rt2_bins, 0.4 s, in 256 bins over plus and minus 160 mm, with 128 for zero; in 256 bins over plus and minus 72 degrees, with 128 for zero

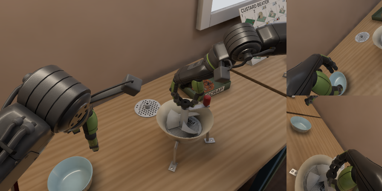R 480 -142 200, 3 1 -100, 87 50 3, 21, tips 14 27 124, 23 62 125, 6 63 126, -10 43 56, -22 41 51. L 481 139 247, 0 -1 -100, -98 21 0, 40, tips 15 -19 125, 24 -74 125, 6 -74 125, -10 -40 66, -21 -40 59. Base. Camera 161 183 590, 67 -39 -62, -55 -83 -7

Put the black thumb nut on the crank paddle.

0 127 129 129 128 128 56 239 128 128 128 128 128 128 128 128 128 128 128 128 128 128 128 128 128 128 128 128 128 149 128 128 128 128 128 128 128 128 128 128 128 128 128 128 128 128 128 128
